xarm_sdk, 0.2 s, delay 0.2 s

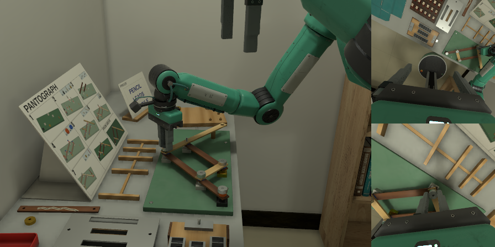R 566 -302 851, -1 -2 -100, 44 -90 2, 23. L 493 74 1237, 0 0 -100, 0 -100 0, 110. Base. Camera 723 699 1361, -20 -90 -40, -98 21 0
right.set_servo_cartesian([566.1, -302.1, 851.5, 179.0, 0.9, 26.1])
right.set_gripper_position(177)
left.set_servo_cartesian([492.8, 74.3, 1237.1, -179.9, 0.1, 0.0])
left.set_gripper_position(850)
base.move(0.0, 0.0, 0.0)

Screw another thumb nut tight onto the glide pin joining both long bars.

right.set_servo_cartesian([566.7, -301.2, 849.5, 179.6, 0.7, 29.8])
right.set_gripper_position(254)
left.set_servo_cartesian([493.1, 74.1, 1237.0, -179.9, 0.1, 0.0])
base.move(-0.1, 0.0, 0.0)
